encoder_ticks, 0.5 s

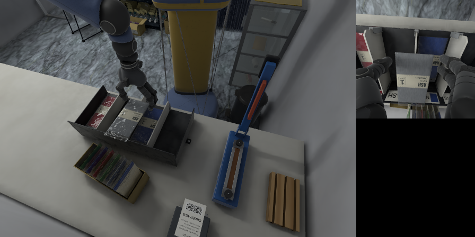R joints 101 40 -122 125 -66 -14 96, 614 -208 136, 11 -4 -99, 25 97 -1, 113, tips 0 -69 177, 15 67 178, -15 67 178. Torso joints 830. Base. Camera 1087 39 756, -53 -9 -84, -9 100 -5
3197,2500,656,3470,1299,1888,3140,113,0,-69,177,15,67,178,-15,67,178,830,0,0,2048

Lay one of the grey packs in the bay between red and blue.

3186,2502,654,3462,1304,1880,3136,114,0,-69,177,15,67,178,-15,68,178,830,0,0,2048
